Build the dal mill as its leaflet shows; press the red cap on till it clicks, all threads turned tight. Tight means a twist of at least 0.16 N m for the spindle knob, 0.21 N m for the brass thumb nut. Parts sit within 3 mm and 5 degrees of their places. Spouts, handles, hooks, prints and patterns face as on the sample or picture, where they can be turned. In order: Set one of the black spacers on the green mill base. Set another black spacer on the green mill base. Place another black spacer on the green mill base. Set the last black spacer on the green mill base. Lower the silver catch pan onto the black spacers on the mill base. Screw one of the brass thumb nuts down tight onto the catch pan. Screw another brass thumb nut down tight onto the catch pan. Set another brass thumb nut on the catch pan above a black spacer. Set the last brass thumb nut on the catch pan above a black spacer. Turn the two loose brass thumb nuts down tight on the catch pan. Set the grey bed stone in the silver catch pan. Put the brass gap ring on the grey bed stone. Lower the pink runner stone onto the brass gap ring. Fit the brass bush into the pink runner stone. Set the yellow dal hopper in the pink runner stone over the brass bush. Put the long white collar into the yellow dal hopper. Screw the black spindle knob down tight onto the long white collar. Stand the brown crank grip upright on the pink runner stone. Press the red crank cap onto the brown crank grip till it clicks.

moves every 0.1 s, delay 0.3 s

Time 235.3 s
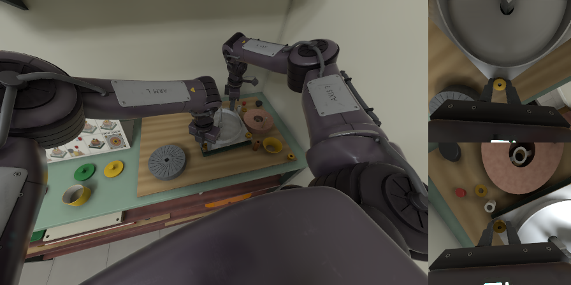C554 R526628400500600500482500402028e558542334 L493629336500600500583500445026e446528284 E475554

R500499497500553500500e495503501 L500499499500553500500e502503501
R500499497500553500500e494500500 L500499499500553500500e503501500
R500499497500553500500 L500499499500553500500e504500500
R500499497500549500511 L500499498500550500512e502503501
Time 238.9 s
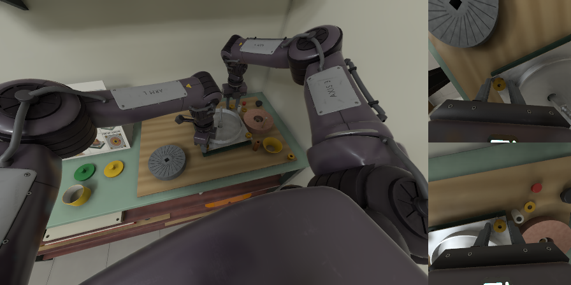C554 R526628399500600500597500525039e557536333 L493629337500600500515500599038e442537286 E475554

R500499497500448500500e496505501 L499500498500447500500e502501500
R500499498500447500500 L499500498500447500500e502501500
R500499498500447500500e495502501 L499499499500447500500e502503500
R499499498500450500461 L499499499500450500462e502505501
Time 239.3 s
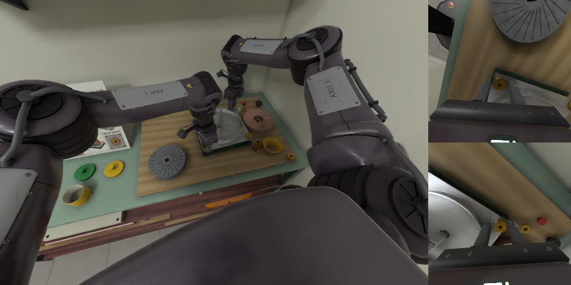C554 R526628399500600500539500592039e557537333 L493629337500600500431500572038e442537286 E475554

R500499498500464500500 L500499498500464500500
R500498498500479500500 L500499498500480500500
R500499498500491500500 L499499498501492500500
R500499497 L499499498501498500500
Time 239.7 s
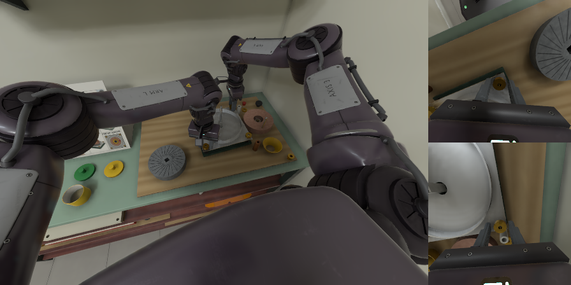C554 R526629399500600500474500597039e557536333 L493629337500600500401500515038e442538287 E475554

hold
L499499498500500500500
hold
hold
R500499497500506500500 L499499498500506500500
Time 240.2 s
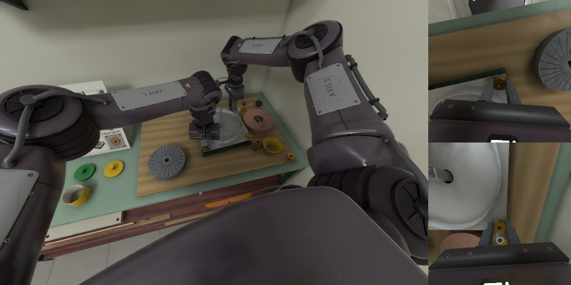C554 R526628400500600500462500593027e556535333 L493629337500600500400500503026e442539287 E475554

R500499497500515500500 L499499498500514500500
R500499497500530500500 L499499498500530500500
R500499497500544500500 L499499498500544500500e508489499
R500499497500550500500 L499499498500550500500
R500499497500550500500 L499499498500549500500e511486498
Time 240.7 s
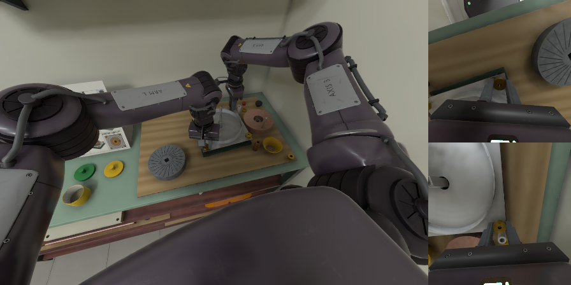C554 R526628400500600500486500599027e557536333 L493629336500600500404500527026e442538286 E475554

R500499497500538500500 L499499498500537500500
R500499496500524500500 L499499498500524500500
R500499496500518500500 L499499498500518500500
R500499497500517500500 L499499498500517500500
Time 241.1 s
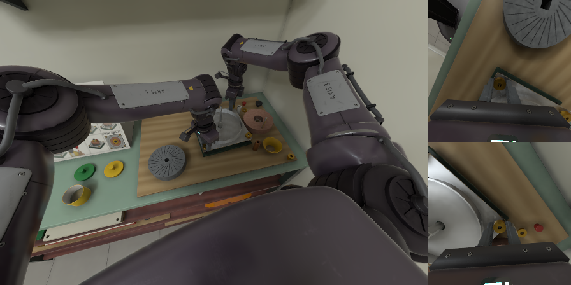C554 R526628400500600500548500588027e557539334 L493629336500600500439500579026e444532285 E475554

R499499497500517500500 L499499498500516500500
R499499497500519500500 L499499498500519500500
R499499497500532500500e493504501 L499499498500531500500e506499500
R499499497500545500500 L499499499500544500500e504503501
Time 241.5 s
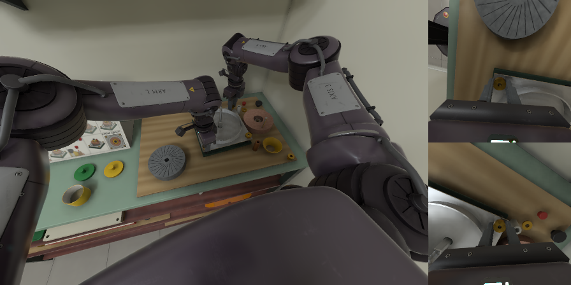C554 R526628399500600500571500570026e558541334 L493629336500600500464500593026e445530285 E475554

R500499497500550500500e493503501 L499499499500550500500e503503501
R500499497500549500500 L499499499500549500500e504500500
R500499497500536500500e493501501 L499499499500537500500e504503501
R500499497500524500500 L499499499500524500500
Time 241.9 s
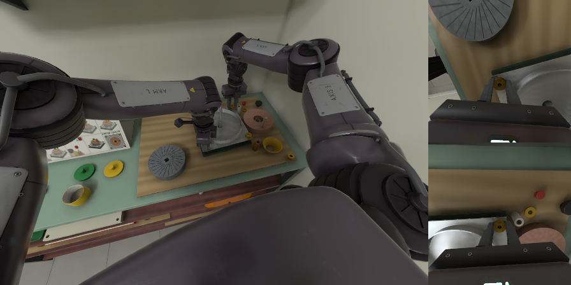C554 R526628400500600500599500513026e558542334 L493629336500600500527500596026e446529285 E475554

R500499497500518500500 L499499499500518500500
R500499497500517500500 L499499499500517500500
R500499497500517500500e493501501 L499499499500516500500e502504501
R500499497500519500500 L499499499500519500500e501507502
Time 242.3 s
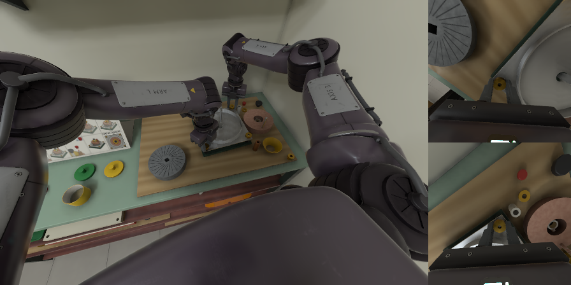C554 R526629400500600500595500470026e558542334 L493629336500600500566500575026e446528284 E475554

R500499497500531500500e494502501 L499499499500531500500e502504501
R500499497500542500500e494501501 L499499499501542500500e504500500
R500499497500536500500 L499499499501535500500e505501501
R500499497500524500500 L499499499500523500500e502504501
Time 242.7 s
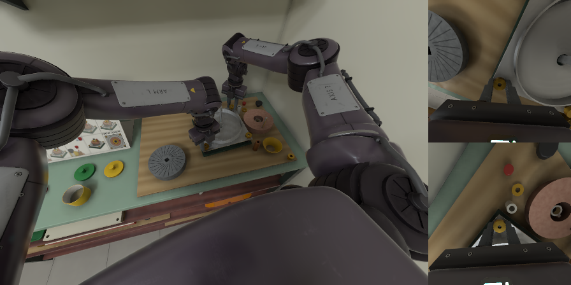C554 R526628400500600500583500445026e558542334 L493629336500600500584500554026e446529285 E475554

R500499497500518500500 L499499499501518500500
R500499497500517500500e494500501 L499499499501517500500e503503501
R500499497500517500500 L499499499500517500500e502506502
R500499497500519500500 L499499499500519500500
